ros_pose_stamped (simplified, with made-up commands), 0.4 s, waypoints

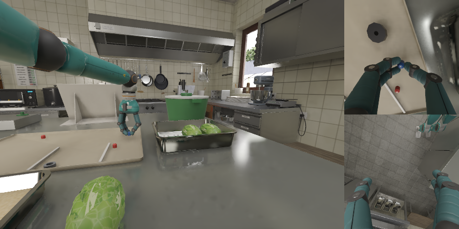R 385 -456 444, 0 0 -100, 0 100 0, 126, tips 0 -75 146, 12 74 147, -12 74 147. L 472 637 39, -2 4 -100, 54 -84 -4, 6, tips 0 13 145, 12 -10 147, -12 -9 146. Base. Head 45 10. Camera 173 66 227, 70 70 -17, 71 -71 0
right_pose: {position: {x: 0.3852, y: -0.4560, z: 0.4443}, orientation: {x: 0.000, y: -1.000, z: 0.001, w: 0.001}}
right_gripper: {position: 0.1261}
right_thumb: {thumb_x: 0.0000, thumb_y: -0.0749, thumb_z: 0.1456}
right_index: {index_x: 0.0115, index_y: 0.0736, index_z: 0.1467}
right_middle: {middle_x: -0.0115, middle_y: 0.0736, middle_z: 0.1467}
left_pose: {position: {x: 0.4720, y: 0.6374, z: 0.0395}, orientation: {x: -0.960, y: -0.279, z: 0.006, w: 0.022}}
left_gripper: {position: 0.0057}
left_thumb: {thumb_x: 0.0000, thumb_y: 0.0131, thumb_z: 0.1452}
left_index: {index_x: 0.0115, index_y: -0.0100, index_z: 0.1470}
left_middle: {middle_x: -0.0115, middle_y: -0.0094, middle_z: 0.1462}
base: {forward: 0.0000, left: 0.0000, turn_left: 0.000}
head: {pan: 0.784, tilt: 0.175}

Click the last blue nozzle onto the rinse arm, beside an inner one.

right_pose: {position: {x: 0.3857, y: -0.4568, z: 0.4437}, orientation: {x: 0.000, y: -1.000, z: 0.000, w: 0.002}}
left_pose: {position: {x: 0.4720, y: 0.6374, z: 0.1295}, orientation: {x: -0.960, y: -0.279, z: 0.006, w: 0.021}}
left_gripper: {position: 0.0000}
left_thumb: {thumb_x: 0.0000, thumb_y: 0.0056, thumb_z: 0.1428}
left_index: {index_x: 0.0115, index_y: -0.0043, index_z: 0.1448}
left_middle: {middle_x: -0.0115, middle_y: -0.0052, middle_z: 0.1444}
base: {forward: 0.0001, left: 0.0000, turn_left: 0.000}
